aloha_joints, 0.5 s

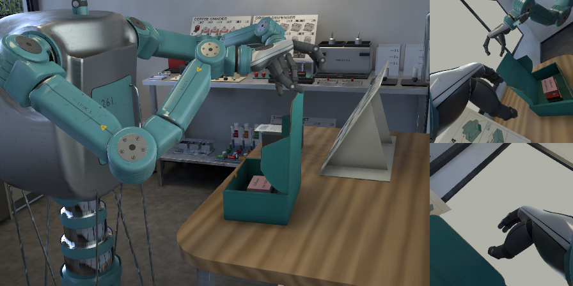R joints 59 8 -49 106 -9 -65 45, 614 26 330, 73 21 -66, 62 20 76, 50, tips 15 14 124, 21 79 125, 4 79 125. L joints 57 65 -39 101 113 -55 -41, 519 250 258, 21 -37 -91, -45 79 -42, 73, tips 15 -3 125, 21 -91 125, 4 -91 125. Torso joints 300. Base. Camera 759 -1071 539, -31 90 -31, 95 31 -5
[0.998, 1.135, -0.683, 1.756, 1.981, -0.955, -0.721, 0.76, 0.015, -0.003, 0.125, 0.021, -0.091, 0.125, 0.004, -0.091, 0.125, 1.027, 0.143, -0.851, 1.856, -0.164, -1.135, 0.782, 0.52, 0.015, 0.014, 0.124, 0.021, 0.079, 0.125, 0.004, 0.079, 0.125, 0.300, 0.000, 0.000, 0.000]

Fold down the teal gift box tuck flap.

[0.996, 1.135, -0.682, 1.756, 1.982, -0.954, -0.723, 0.76, 0.015, -0.003, 0.125, 0.021, -0.091, 0.125, 0.004, -0.091, 0.125, 1.020, 0.119, -0.860, 1.834, -0.216, -1.131, 0.815, 0.52, 0.015, 0.014, 0.124, 0.020, 0.079, 0.125, 0.004, 0.079, 0.125, 0.301, 0.000, 0.000, 0.000]
